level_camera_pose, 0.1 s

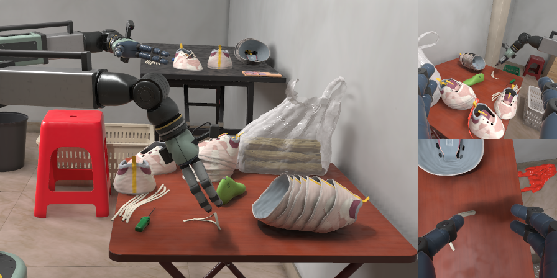R 25 418 1091, 52 86 -1, 3 -3 -100, 59, tips 0 -39 145, 12 37 147, -12 37 147. L -180 216 1652, 52 7 -85, -85 -10 -52, 126, tips 0 75 145, 12 -74 147, -12 -74 147. Camera 508, 1 26 96, 100 -5 0
R506605523552586499503497400059t500500500i500500500m500500500 L455554663552507415415490448126t500500500i500500500m500500500

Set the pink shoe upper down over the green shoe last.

R502593526552585507523494403075t500489500i500511500m500511500
